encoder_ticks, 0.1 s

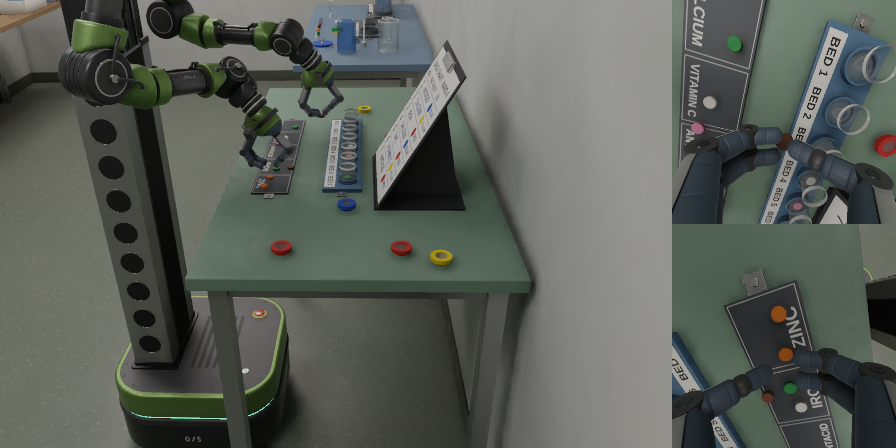R joints -56 -30 112 -44 -69 -100, 262 -91 38, 6 -1 -100, -98 21 -7, 20, tips 0 -19 129, 12 17 130, -12 17 130. L joints -16 -25 115 -24 -53 -144, 374 177 75, 6 1 -100, 98 20 6, 5, tips 0 12 129, 12 -10 130, -12 -10 130. Torso joints 795. Base. Camera 500 -1462 655, -5 87 -49, 100 4 -2
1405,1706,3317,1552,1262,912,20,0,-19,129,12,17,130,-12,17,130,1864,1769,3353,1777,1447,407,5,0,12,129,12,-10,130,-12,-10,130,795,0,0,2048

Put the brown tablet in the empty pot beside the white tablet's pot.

1406,1708,3311,1551,1264,915,14,0,-15,127,12,14,129,-12,14,129,1853,1870,3276,1776,1420,409,0,0,8,126,12,-7,129,-12,-7,129,795,0,0,2048
